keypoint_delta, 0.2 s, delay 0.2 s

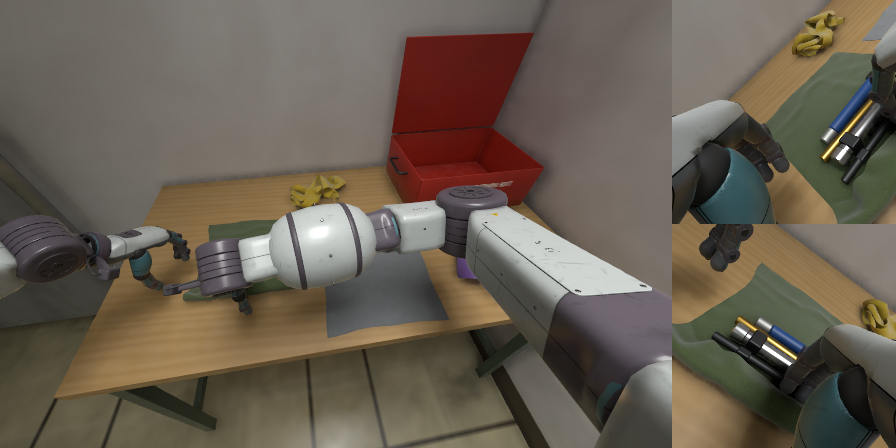R -222 586 344, 2 100 -9, -17 9 98, 76, tips 21 10 153, 30 106 154, 6 106 154. L -415 537 378, 1 100 4, -25 4 -97, 67, tips 21 -14 153, 30 -102 155, 6 -102 155. Base. Head -12 45. Camera 1420, 0 71 71, 100 0 0

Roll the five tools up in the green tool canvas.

R504505477499500505501499497t500500500i500500500m500500500 L500500500499500496501499505t500499500i500500500m500500500 B500500500
